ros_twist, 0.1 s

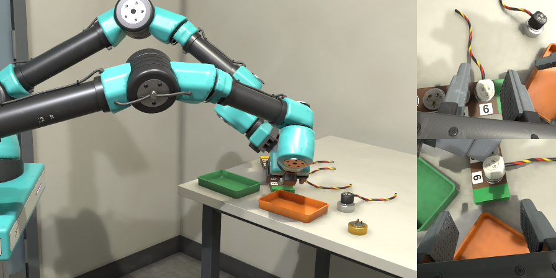R 810 -18 74, 4 78 -63, 100 -6 0, 76. L 830 80 105, 77 -23 -59, -29 -96 -1, 39. Camera 486 -1563 609, 8 96 -27, 100 -7 2

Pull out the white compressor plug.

right_twist: {linear: {x: 0.012, y: 0.054, z: -0.062}, angular: {x: 0.00, y: 0.00, z: 0.00}}
right_gripper: {position: 0.076}
left_twist: {linear: {x: -0.013, y: -0.020, z: -0.012}, angular: {x: 0.06, y: 0.28, z: 0.70}}
left_gripper: {position: 0.039}
